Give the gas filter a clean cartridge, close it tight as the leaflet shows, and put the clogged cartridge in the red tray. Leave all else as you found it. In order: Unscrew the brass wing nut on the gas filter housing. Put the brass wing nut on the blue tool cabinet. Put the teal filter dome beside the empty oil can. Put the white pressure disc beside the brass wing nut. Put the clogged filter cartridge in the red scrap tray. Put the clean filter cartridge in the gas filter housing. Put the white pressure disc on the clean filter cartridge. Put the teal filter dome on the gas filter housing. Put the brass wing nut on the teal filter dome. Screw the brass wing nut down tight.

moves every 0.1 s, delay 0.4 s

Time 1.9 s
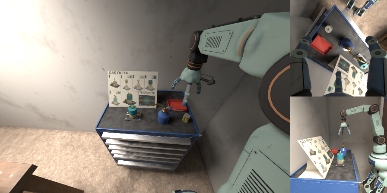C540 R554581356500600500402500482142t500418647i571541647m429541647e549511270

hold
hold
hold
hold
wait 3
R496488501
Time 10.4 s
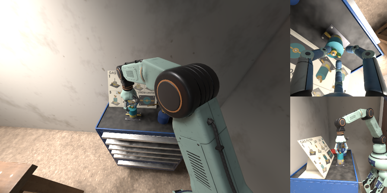C540 R475616369500600500402500482045t500469647i526515647m474516647e520531299

hold
R510500498
R519500495
R524500492
R520500490
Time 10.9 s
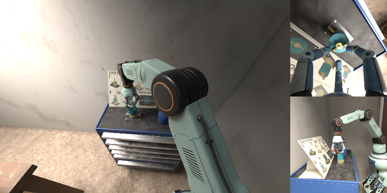C540 R475616373500600500402500482044t500470647i526515647m474515647e519534301

R507499486i501496500
R492499484i501495500
R483500484
R481501488i500499500m501502500
R484500501
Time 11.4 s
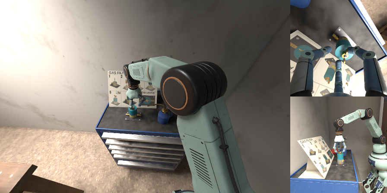C540 R483616368499600500402500482045t500470647i526517647m474515647e524528296

R489500514
R495500523m502502500
R499500524m501500500
R508501514
R518500501
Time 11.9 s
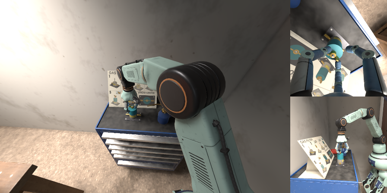C540 R475616368500600500402500482045t500469647i527515647m473515647e521530297

R523499492
R521499489
R507499486
R492500484i501495499
R483500484i500498499
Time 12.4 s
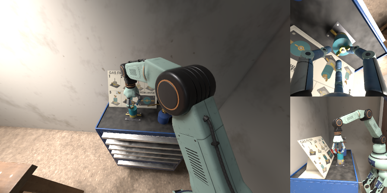C540 R481616371500600500402500482045t500470647i525519647m474515647e523530299

R480500488
R484500501i500501500
R490500515m503504500
R495501523
R499501523
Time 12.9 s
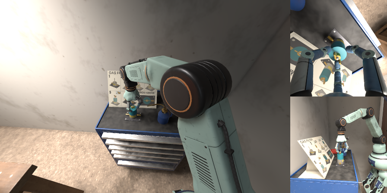C540 R478616364500600500402500482045t500470647i526514646m472512647e523527294

R508500514m500499500
R518500501
R523499492
R521499489
R507500486
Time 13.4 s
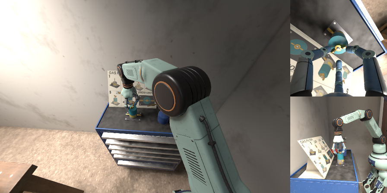C540 R476616372500600500402500482044t500470647i526515646m474516647e520533300

R492500484i501495500
R482500484
R480500487i500499500
R484500501
R490500515m503504499
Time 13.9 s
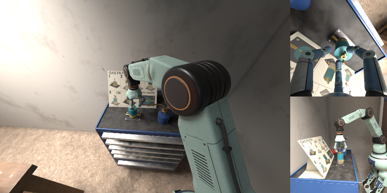C540 R482616367500600500402500482045t500470647i527516647m473514647e524527295

R495500523
R499500523
R509500513m499500500
R518500501
R522499493
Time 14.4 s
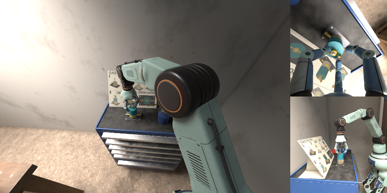C540 R475615369500600500402500482044t500469647i527515646m475515646e520531299

R521500489i500498500
R507500486i501496500
R492500484i501495500
R483500484
R481500487i499500500
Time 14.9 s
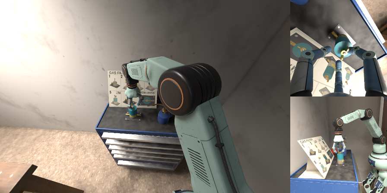C540 R483616370500600500402500482045t500470647i526519647m474515646e524529297

R485500501
R490500515i500501500m503503500
R495500523
R497500524
R499501516
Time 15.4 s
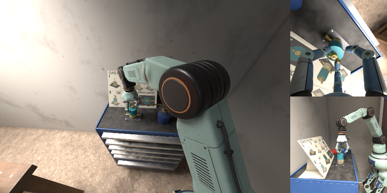C540 R476615365500600500402500482045t500470647i526515647m472514646e522528295

hold
hold
R500499499
R501500500
R509500498
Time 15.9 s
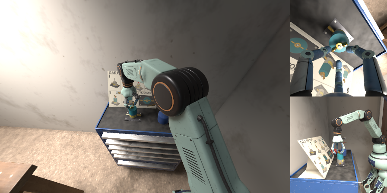C540 R475616373500600500402500482045t500470647i526515647m474515646e519534301

R519500495
R523499492
R520500491500503500500
R502502492500518499500i501496500
R485503494499534499500i501495500
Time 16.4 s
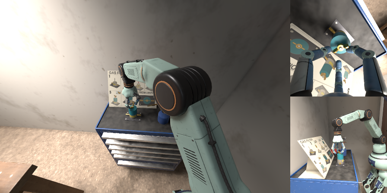C540 R479615372500600500402500482045t500470647i526517647m474515646e522531299

R485503497499540500500t500505499i495495498m505497499
R494501499500539500500t500510497i488493495m512493496
R500500500500525500500t500502499i496498499m502498499
R501500500500509500500t500497501i503502501m497502501
Ri506503503
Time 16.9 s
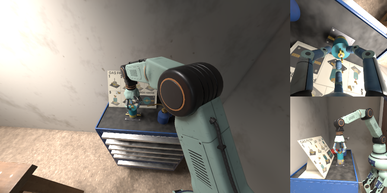C540 R479616368500600500403500524042t500471646i525514647m475515646e522530297

hold
Rt500504501i497498501m503498501
hold
Rt500505500i495498500
Rt500506500i495497500m505497500
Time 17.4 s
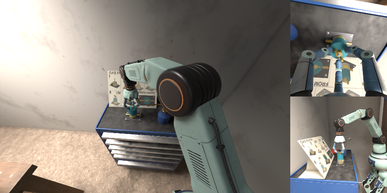C540 R479616368500600500411500545039t500472646i524514647m476514646e522530297

Rt500506500i495497500m505497500
Rt500506500i495497500m505497500
Rt500506500i495497500m505497500
Rt500506500i495497500m505497500
Rt500506500i499500500m505497500
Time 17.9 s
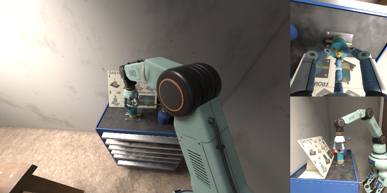C540 R479616368500600500411500545024t500481647i517510647m482510647e522530297

Rt500502499i499500499m505497500
Rt500504498i493496497m504498498
Rt500508496i488493494m508496495
Rm508496495
Rt500508496
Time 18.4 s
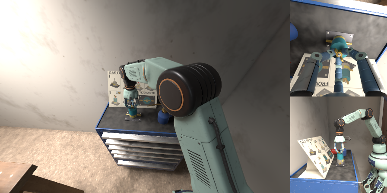C540 R479616368500600500411500545014t500486648i515508648m488507647e522530297

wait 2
R500500500500479500500t500508496i489493494m509495495
R500500500500458500500
R500500500500450500500i489492494
R500500500500450500500t500509496i489491494m512496494
R500500500500449500500i488490493m513496493
R500500500500449500500
R500500500500450500500m514497493
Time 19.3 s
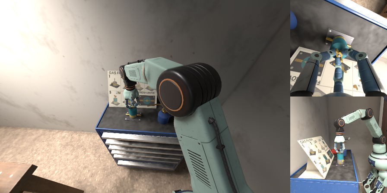C540 R479617368500600500400500497013t500487647i513509647m487506647e522530297

R500500500500454500500i489490494
R500500500500470500500
hold
hold
Ri487492493
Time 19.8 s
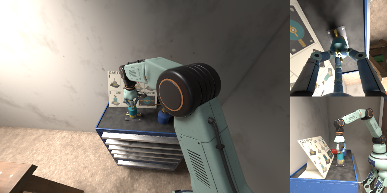C540 R478617368500600500436500423012t500487647i513507647m487507647e522530298

hold
R501498500
R501496500
R500495500
R500496500
hold
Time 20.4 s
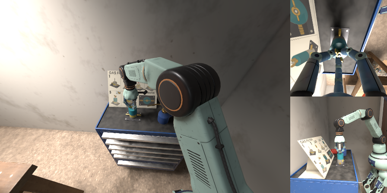C540 R478616368500600500450500413012t500487647i514507647m488507646e522530298

R500499500
hold
hold
R497490499
R492482497500499500500
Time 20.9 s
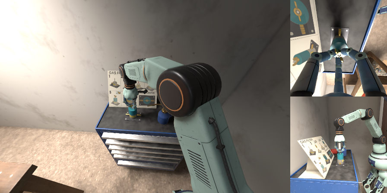C540 R478615369500600500450500413012t500487647i514507647m488507646e522530297

R477486491500497500500
R460496486500495500500i486493493m512495494
R450505482500492500500
R446513481500489501500
R451526483500490501500
R459538486500492500500
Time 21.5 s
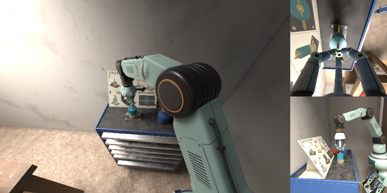C540 R471610366500600500453500412012t500487647i514507647m488507646e518530296

R471548490500495500500
R482553494500498501500
R492545497
R498533499
R501519500
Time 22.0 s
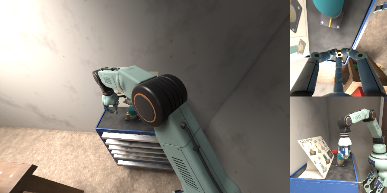C540 R445626357501600500469500405012t500487647i514508647m488507646e504541298

R501509500
hold
hold
Rt500504498i493497497m506497497
R500500500t500501500i500500501m501500500
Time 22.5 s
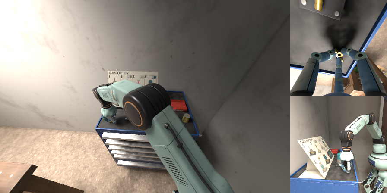C540 R443641356500600500469500405012t500487647i514508647m488507646e500546300

Rt500498500i502501500m498501500
Rt500496500i504502500m497503500
Rt500489499i509505499m491506499
Rt500477499i520512499m481512500
Rt500482499i520512498m485509500
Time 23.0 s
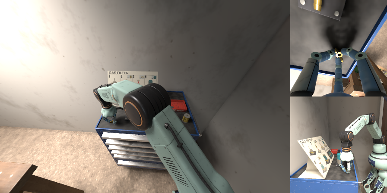C540 R443641356500600500469500405014t500486647i514508648m487507647e500546300

R500498500t500497500i504503499m496502500
R500493500t500493500i506504500m493504500
R500486500t500490500i505503501m491505500
R500479500t500490500
R502473500
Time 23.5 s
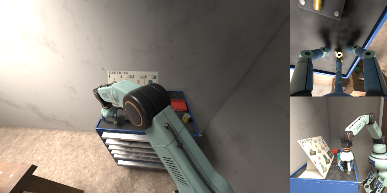C540 R443641356500600500469500405055t500465646i533519646m471517647e500545300

R506470502
R511468504m499500500
R518471506
R523475508
R528480510
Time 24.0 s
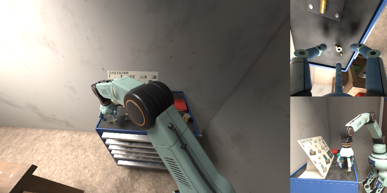C540 R444631356500600500469500405071t500456647i537522647m462522647e503541298

R530485511
R532489512
R533491512
R533493511
R532494511
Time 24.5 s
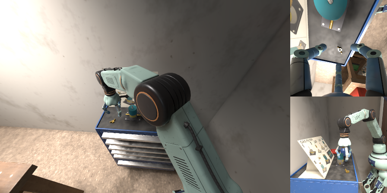C540 R455617360499600500469500405071t500456647i538522647m462522647e512534297

R528498510
R522501508
R515508505
R508513503
R503519502
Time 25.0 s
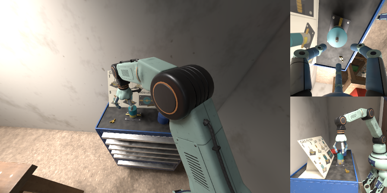C540 R473613366499600500469500405071t500456647i538522647m462522647e520530297

R501521500
R500518500
R500513500
R500508500
R500504500t500505500i495497500m504498500
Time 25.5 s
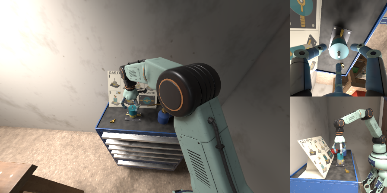C540 R479620368500600500469500405071t500456647i538522647m462522647e521531298

hold
Rt500505500m504498500
Rt500505500i495497500m504497500
Rt500505500i495497500m504497500
Rt500505500i495497500m504497500
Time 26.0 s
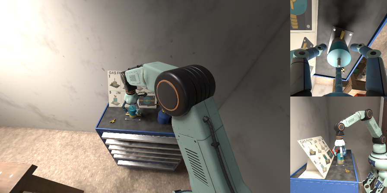C540 R479625368500600500469500405067t500459647i536521647m464521647e521532299

Rt500505500i499500500m505498500
Rt500501500i497498499m502499500
Rt500506498i490494497m508496498
Rt500511496i483490494m515492495
Rt500514495i481489492m518490493
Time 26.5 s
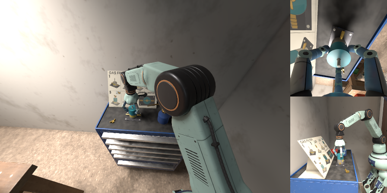C540 R479625368500600500469500405053t500467647i530517647m469518647e521531299

Ri482490493
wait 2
R500487500t500512496
R500472500
R500456500
R500446500
R501440500
R502439500
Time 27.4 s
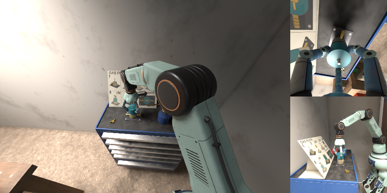C540 R479619368500600500469500405052t500467646i529517647m469517646e522530298

R505441501
R508440502
R515445503
R522451505
R532472508
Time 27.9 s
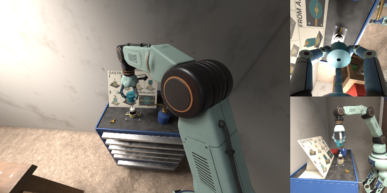C540 R480587369500600500469500405052t500467646i529517647m469517646e524526294

R539495510
R537520509
R532539508
R524552506
R516556504
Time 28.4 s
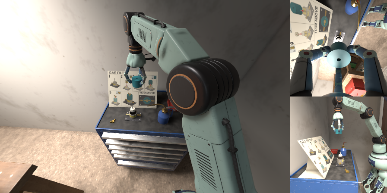C540 R494568372500600500469500405052t500467646i529517647m469517646e529526295

R511559503
R508559502
R506560501
R504559501
R502557500
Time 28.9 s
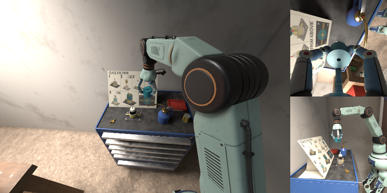C540 R506596375500600499469499405052t500467646i529517647m469517646e534524294

R501555500
R501544500
R501532500
R500518500
R500508500
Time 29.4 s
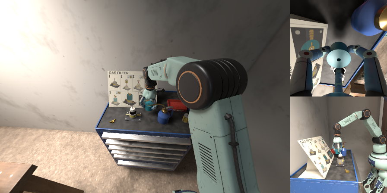C540 R508628375500600499469499405051t500467646i529517647m469517646e533529301

R500502500
Ri482491493m518492494
hold
hold
Rt500506498i491495497m509496497
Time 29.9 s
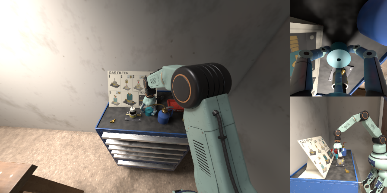C540 R508637375500600500469500405053t500466646i530517647m468518646e532532304

R500499500t500499500i500499500m500499500
Rt500498500i502501500m498501500
Rt500496500i503502500m497502500
Rt500491500i508505500m493505500
Rt500491500
Rt500494500i505503500m497502500
R500498500t500498500
R500486500
R500472500
R500456499
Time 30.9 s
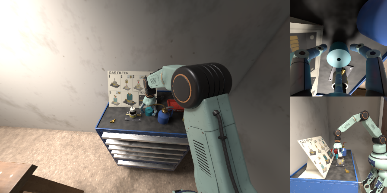C540 R508637375500600500469500405071t500456646i538521647m462522647e532532304

R500444499
R499440500
R498438500
R497437499
R497437499
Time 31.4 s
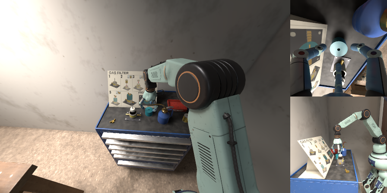C540 R508619375500600500469500405072t500456646i538522647m462522647e534526298

R495439499
R493439499t500506500i495497500m505497500
R489444498t500512500i489494500m510494500
R485452497t500512500i489494500m510494500
R478475495t500502500i496498499m504498499
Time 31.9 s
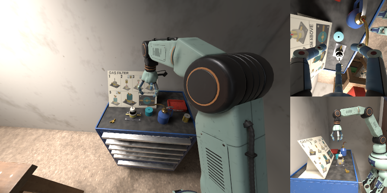C540 R506581375500600500469500405071t500456646i538522647m462522647e535523293

R470500493t500505499i492496498m508496498
R462522492t500501500i498499500m502499500
R458536491t500505499i495497499m505497499
R465547492t500501501i501500501m499500501
R476555494t500502500i497498500m503499500
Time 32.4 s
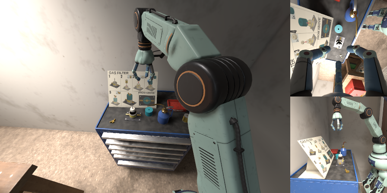C540 R496566372500600500469500405048t500467646i527516646m472516646e530526296

R485560497t500499501i502501501m499501501
R490562498
R495560499
R498557499
R499547500
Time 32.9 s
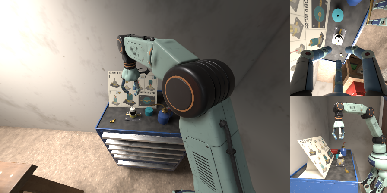C540 R479596369500600500469500405042t500470647i525514646m475514646e524527295

R500533500
R501519500
R500508500t500506500i495497500m504497500
R500502500
Rt500506500i495497500m504497500
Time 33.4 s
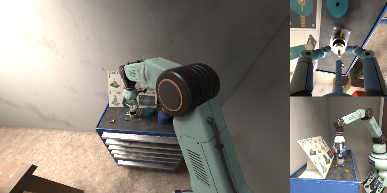C540 R478620368500600500469500405044t500470647i526515647m475515646e521531298

Rt500506500i495497500m504498500
R500500500t500506500i495497500m504498500
Rt500506500i495497500m504498500
Rt500502499i497498499m502499499
Rt500505497i493496496m507496497
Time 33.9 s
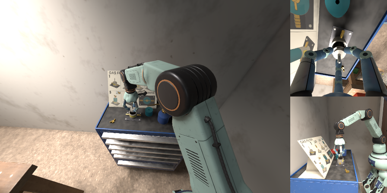C540 R478622369500600500469500405031t500477647i520512647m479512647e521531299

Rt500508496i489494494m511494495
Rt500509496i488493494m511493495
hold
Ri489494495m511494495
hold
hold
